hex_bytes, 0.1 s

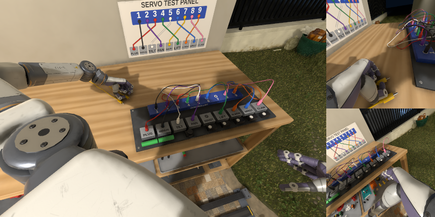R 351 417 120, -76 53 37, 51 15 85, 96, tips 15 -12 123, 21 106 124, 4 106 125, -13 107 122, -28 104 102. L -191 520 518, 35 88 -31, -67 0 -74, 10, tips 18 -29 107, 18 -65 108, 7 -44 74, -10 -40 66, -21 -39 59. Base. Head 40 50. Camera 524, 0 77 64, 100 0 0

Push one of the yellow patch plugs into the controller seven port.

8008008008008008000008008008008008008008008008008008008008008008007F87ED820800800800E55800800800800800800800800800800800800800800800800800800800800
